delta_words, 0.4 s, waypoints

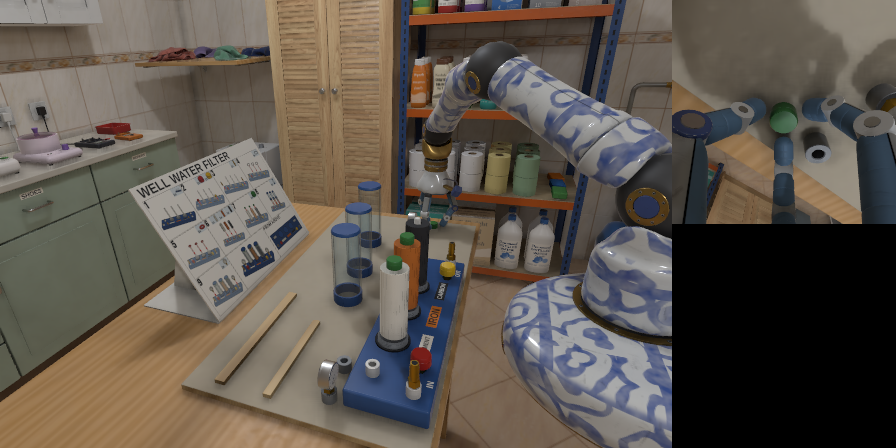R 246 480 1059, 0 100 -1, -99 0 11, 35, tips 0 -26 147, 22 13 146, -22 12 146. Base. Camera 1308, -2 41 91, 100 4 0

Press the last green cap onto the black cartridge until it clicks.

R down 1 tipaway 0 close 5t500504500i497499500m503498500 B500500500
